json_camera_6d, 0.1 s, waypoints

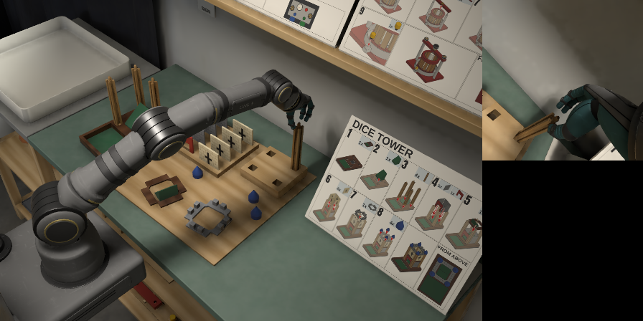R 151 -103 1456, 6 69 72, 68 -56 48, 31, tips 13 18 104, 20 61 105, 5 62 105. Base. Camera 1119, 0 -73 -68
{"arm": {"position": [0.151, -0.103, 1.456], "rotation": [-0.735, -0.459, 0.500, 0.675, -0.561, 0.479], "gripper": 0.031, "thumb": [0.013, 0.018, 0.104], "index": [0.020, 0.061, 0.105], "middle": [0.005, 0.062, 0.105]}, "base": [0.000, 0.000, 0.000]}

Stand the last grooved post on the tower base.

{"arm": {"position": [0.150, -0.078, 1.480], "rotation": [-0.734, -0.457, 0.502, 0.677, -0.555, 0.483], "gripper": 0.026, "thumb": [0.013, 0.023, 0.104], "index": [0.020, 0.058, 0.105], "middle": [0.005, 0.058, 0.105]}, "base": [0.000, 0.000, 0.000]}
